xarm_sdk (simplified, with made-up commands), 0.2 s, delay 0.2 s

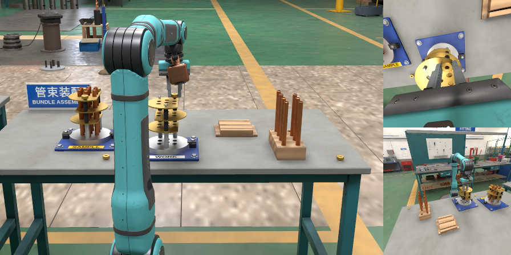R 540 -272 203, 0 -1 -100, -27 -96 1, 26. Base. Camera -1176 277 680, 89 -32 -32, -34 -94 0
arm.set_servo_cartesian([540.3, -272.3, 203.4, 179.7, 0.0, -15.5])
arm.set_gripper_position(198)
base.move(0.0, 0.0, 0.0)

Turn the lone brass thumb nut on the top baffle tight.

arm.set_servo_cartesian([540.5, -272.3, 203.4, 180.0, 0.1, -12.2])
arm.set_gripper_position(304)
base.move(0.1, -0.1, 0.0)
